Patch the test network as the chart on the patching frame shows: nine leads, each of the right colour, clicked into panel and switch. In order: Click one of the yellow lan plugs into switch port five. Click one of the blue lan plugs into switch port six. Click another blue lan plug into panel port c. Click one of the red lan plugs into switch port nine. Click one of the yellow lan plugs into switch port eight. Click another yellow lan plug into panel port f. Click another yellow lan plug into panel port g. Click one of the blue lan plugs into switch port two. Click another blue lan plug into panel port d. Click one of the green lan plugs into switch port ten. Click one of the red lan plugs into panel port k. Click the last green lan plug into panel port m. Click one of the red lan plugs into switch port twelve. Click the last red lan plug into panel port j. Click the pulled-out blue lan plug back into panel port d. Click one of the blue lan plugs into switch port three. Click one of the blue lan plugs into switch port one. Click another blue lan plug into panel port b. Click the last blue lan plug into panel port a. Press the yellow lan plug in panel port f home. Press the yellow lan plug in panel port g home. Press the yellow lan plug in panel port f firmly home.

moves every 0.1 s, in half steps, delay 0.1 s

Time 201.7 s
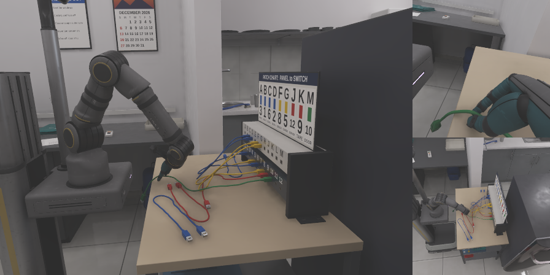C514 R456598489444582510518500598000t513532604i514546606m505536562e434500450

R500422503500506500500
R502416506
R504414507500508500500
R506414510500508500500
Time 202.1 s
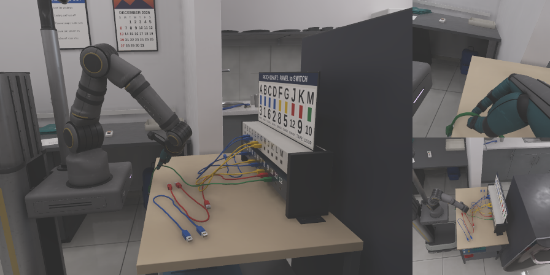C514 R456586490445582511521500598000t512531604i514547606m505536562e426494455

R510416515501512502500
R514418519501514502500
R520426530501522502500
R528438542501528502500
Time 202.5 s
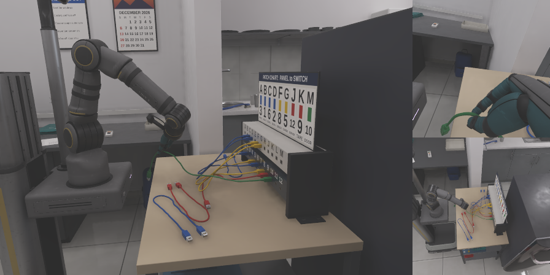C514 R458573492446583515527500596000t512531604i514547606m505536562e417489462

R534458555501534502500
R539478564500538500500
R540492568500540500500
R540500571502540499500
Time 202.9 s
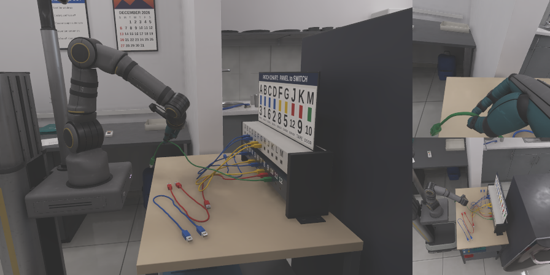C514 R464566503449582526546501589000t512531604i514547606m505536562e412488467

R541504573502542499500
R541506573502542499500
R542506570500542500500
R540506568500540500500
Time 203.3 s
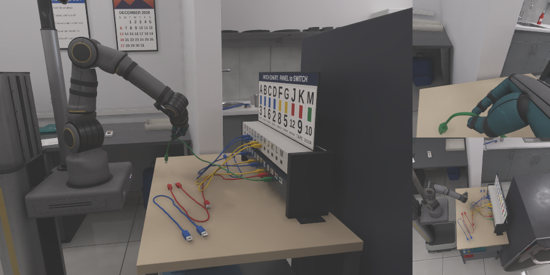C514 R470566513456582535562500578000t512531604i514547606m505536562e411487469

R537506561502536499500
R530506553502532499500t501501500
R522504541502526499500
R516502531500518500500
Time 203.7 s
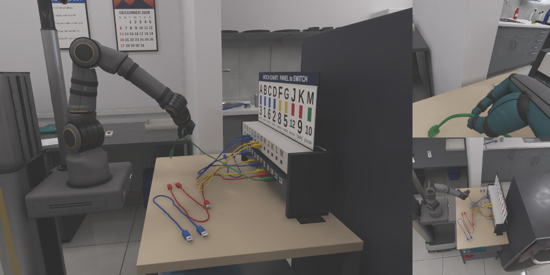C514 R476567523463582543576500565000t512531604i514547606m505536562e411487470

Ri499500499
R505500509500506500500
hold
Rt502501500
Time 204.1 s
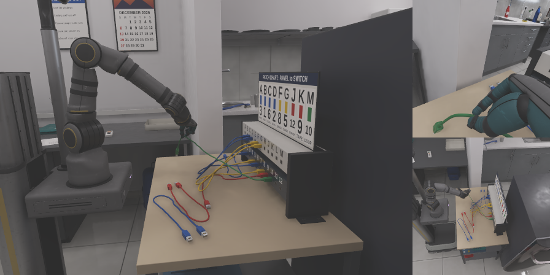C514 R478568526466582546580500560000t512532605i513547605m505536562e411487471

hold
Ri500499500
hold
hold
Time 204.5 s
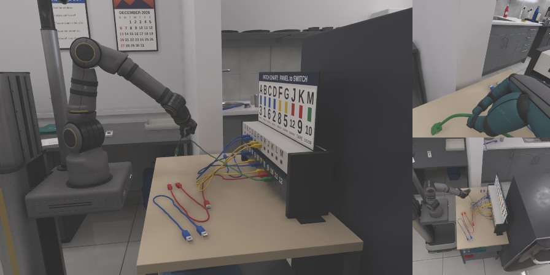C514 R478568526466582546580500559000t513532605i513547605m505536562e411487471

R502510499
R502520499
R503536497i500499500
R506546495
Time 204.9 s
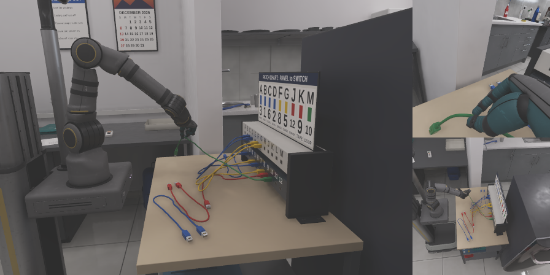C514 R478569526466582546580500560000t513532605i513547605m505536562e412487471

R509552489
R516554481t500501499
R522552473t500502499i500499500
R525550468
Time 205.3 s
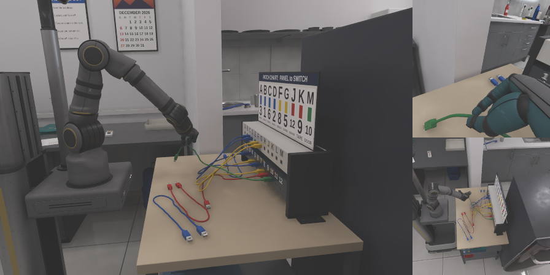C514 R480578524466582546580500560000t513532604i513547606m505536562e420490466

R527548467
R525548468
R522550470t499502500i500498500e547528462
R517552477
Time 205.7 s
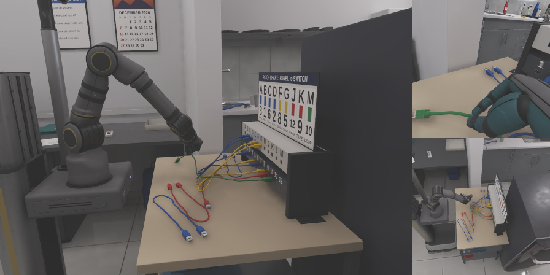C514 R483585519466582546580500560000t513532604i513547606m505536562e426493462

R514548483
R509542489i500499499
R506534492
R503524495
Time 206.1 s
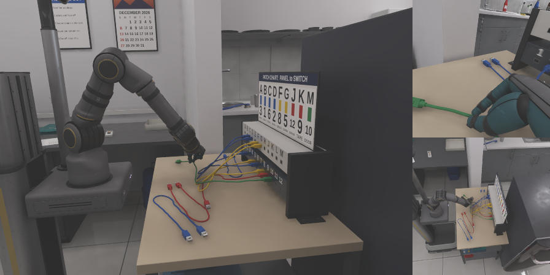C514 R485593517466582546580500560000t513532605i513547606m505536562e434498456

R502514496
Ri500498499
hold
Rt500501499
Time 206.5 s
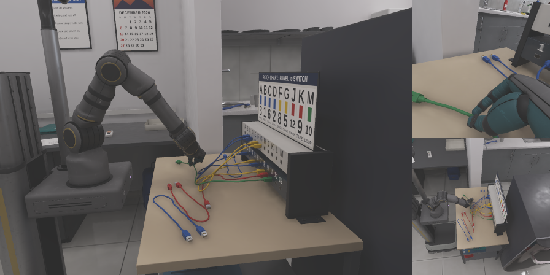C514 R485595516466582546580500560000t513532605i513547605m505536562e435499455

R500500500
hold
hold
Rt500497500i500503500
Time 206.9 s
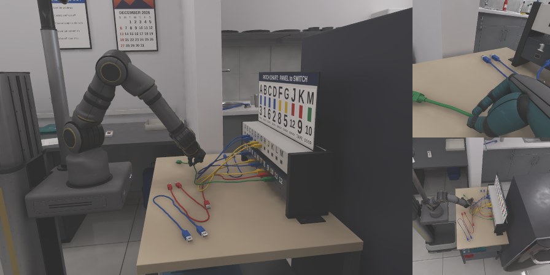C514 R485595516466582546580500560000t513532604i514547605m505536562e435499455

Rt500490499i499510499
R502498499t500487499i499512499
Rt500492500i499508500
Rt500497501
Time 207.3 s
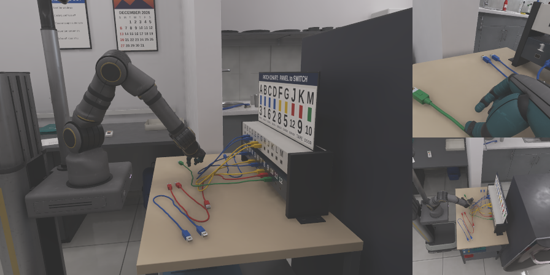C514 R485595516466582546580500560012t513522603i513556604m505536562e435499455

Ri500500501
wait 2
R500496500
R500484500
R497468500
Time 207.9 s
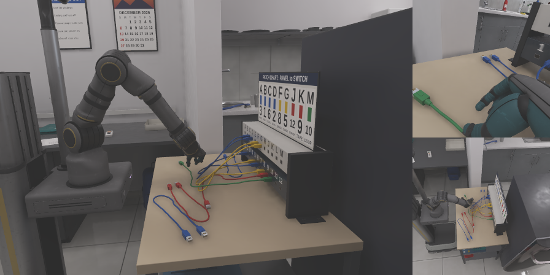C514 R485595516466582546580500560013t513521605i513558605m505536562e435499455

R493448495
R489434491
R484432487
R483438486
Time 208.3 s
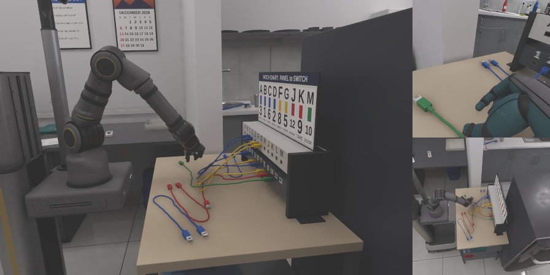C514 R485589516466582546580500559013t513521605i513558605m505536562e430495458

R485452489
R489466491
R495480494
hold
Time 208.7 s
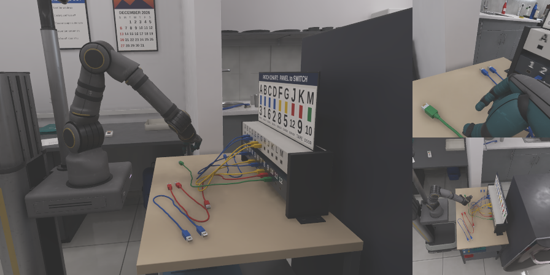C514 R482580514466582546580500559013t513521605i513558605m505536562e422491462

R500496497
hold
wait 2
R509500498500504500500
R523500496500514500500
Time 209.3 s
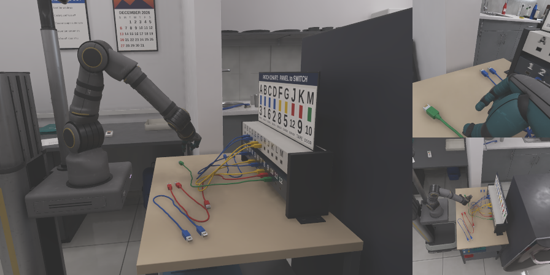C514 R482579513466582546580500560013t513521605i513558605m505536562e421490463

R547502491500530503500
R574504481498550504500
R599506470499570508500
R621508454499588511500
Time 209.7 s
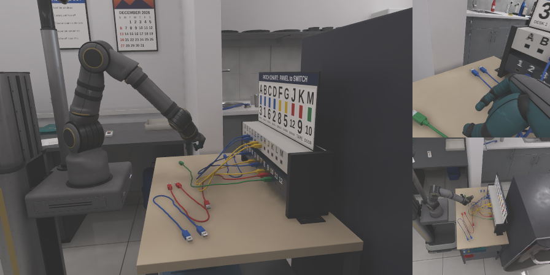C514 R488579512471582549587501549013t513521605i513557605m505536562e422491462

R638508434500608513500
R646510412505624515500e529512506
R643514384507640515500e533514511
R630516359510652512500
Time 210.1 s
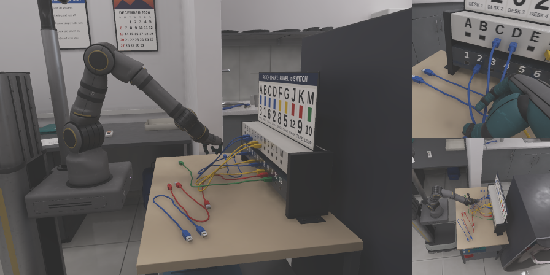C514 R508581504494581559600508499013t513521605i513557605m505536562e426492462

R609518338511662509500
R576518321509670508500e541522514
R541516312507674505500e544524520
R505514319504674502500e546526526
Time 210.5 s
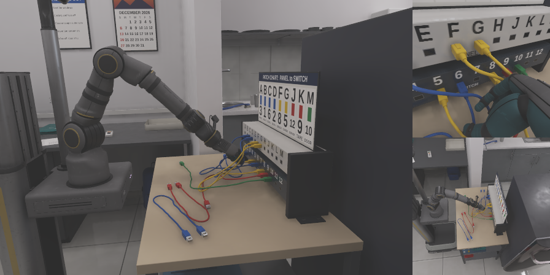C514 R528583481537578551566517426012t513521605i513555605m505536562e432495463

R470512333501672502500i498510502e549530526
R439510352497666503500i496520505e549534526
R411508376492658507500i494534510e546536526
R393506400488648510500i492548515e543538526
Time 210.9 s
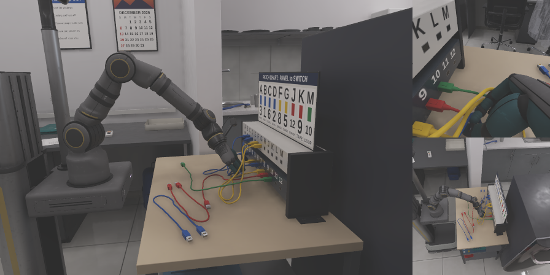C514 R528584458563577505484520403000t513520605i518525591m505536562e438499468

R394494459486626512500i494535503e539534530
R395486498483610514500i497520499e535532531
R407482514483592514500i500502500e529528528
R422480523486576515500i502485500e524526524
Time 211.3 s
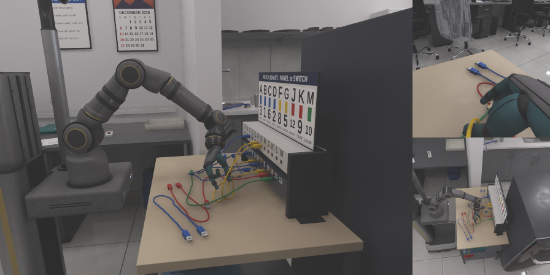C514 R509584444540579454417510445023t512521605i510577605m505536562e445505473

R439482524488558513500i503482500e520520520
R457484521491542511500i502487500
R474490512494526508500t501502500
Ri500497500
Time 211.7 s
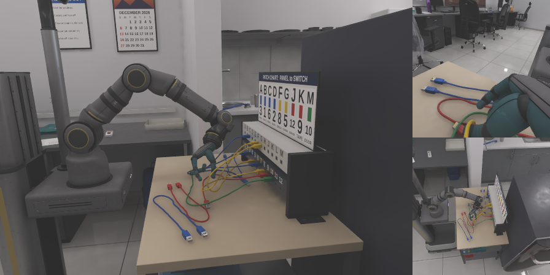C514 R499581447520578440404502471016t512520605i512560606m505536562e447507475

hold
Rt501502499
Rt501502499
hold
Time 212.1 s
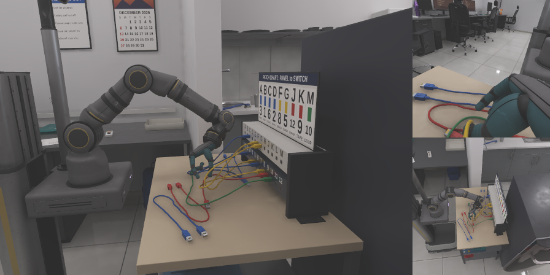C514 R497581448515577438403500476014t513521604i513558606m505536562e448508475

hold
R500502500
R499516498
R499532498
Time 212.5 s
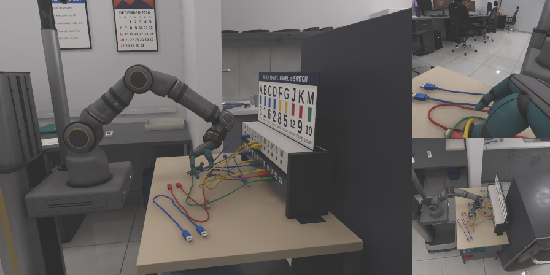C514 R497581448515577438403500476013t513521604i513558606m505536562e448508475

R500552497
R500560497499500498500
R502558499t500502501
R500546500
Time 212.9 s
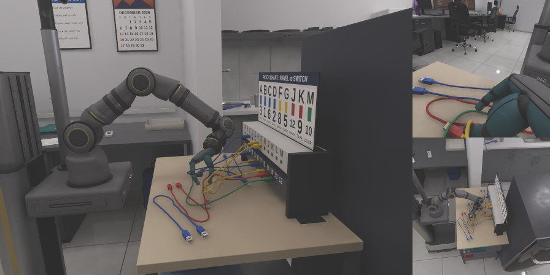C514 R497587448515577438403500476013t513521604i513558606m505536562e451511475

R500528500
R499514498t500501500
hold
hold
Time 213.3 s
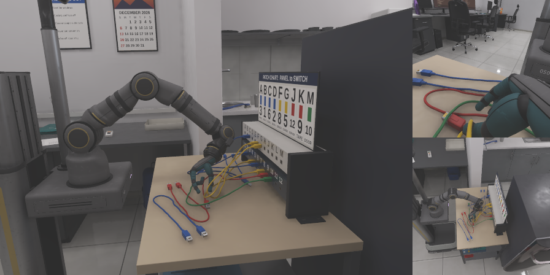C514 R497593448515577438403500476013t513522605i513558606m505536562e453514476

Rt500501499
hold
R502502499t500505500i500495500
R502508499501504502500t500505500i501493500
R503518500501508502500i501493500
R502528499501510502500t500506500
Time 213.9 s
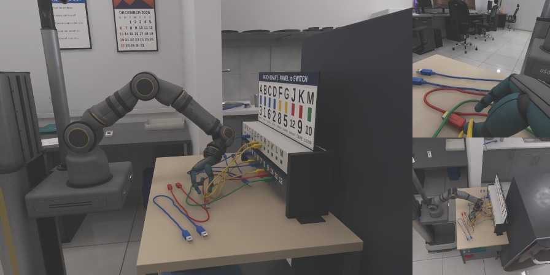C514 R498594448515577438403500476009t513524605i513554606m505536562e453514476

R502534499t500505499i500495499
R500532497t501514496i502487495m500500498
R500528497t500504500i500500499m500501500
R499520498500502500500t499503500i499504501m500500501
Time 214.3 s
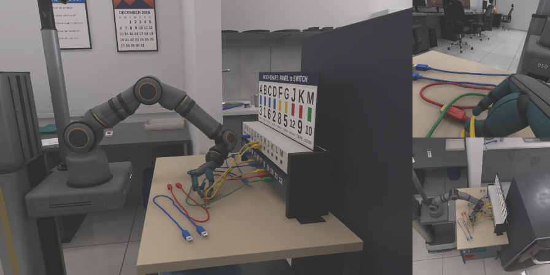C514 R498598448512577437402500481000t513529604i514543603m505536561e456518476

Rt499501500i499504502m500500501
Rt500509497i501493498m500500499
Rt501516494i503485494m500500497
Rt500513496i502489496
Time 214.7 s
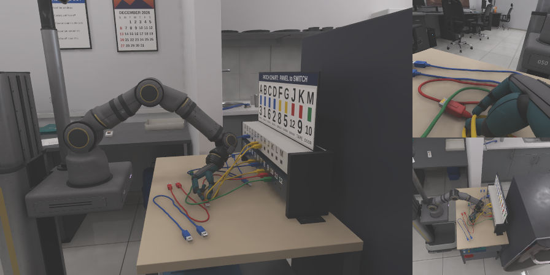C514 R498600448512577437402500481001t514528605i514546605m505537562e456519476

R498504494t499509497i500495498m500500497
Rt499507498i499498499m500500497
R499500498500500500500t499506498i500499499
R500500500i500499500m500500497
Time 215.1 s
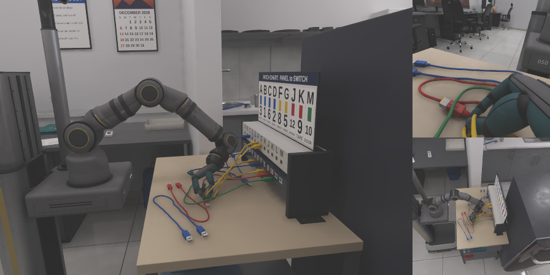C514 R498600448512577437402500481000t514529604i514542604m505537558e456519476

hold
Rm500500498
Rm500501498
R499500498
Rm500500499
